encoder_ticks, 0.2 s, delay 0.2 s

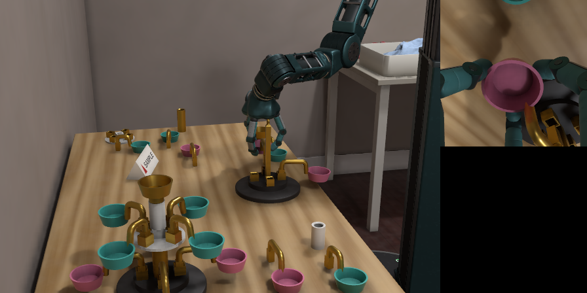R joints -54 26 69 -44 -106 -84, 391 283 73, 1 -9 -100, -62 78 -8, 46, tips 0 -33 151, 26 15 151, -27 16 151. Torso joints 746. Base. Camera 266 1739 598, 15 -93 -34, -99 -15 -2
1437,2346,2828,1547,841,1088,46,0,-33,151,26,15,151,-27,16,151,746,0,0,2048

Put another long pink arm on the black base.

1439,2346,2813,1551,854,1100,32,0,-19,147,13,5,145,-13,3,145,746,0,0,2048
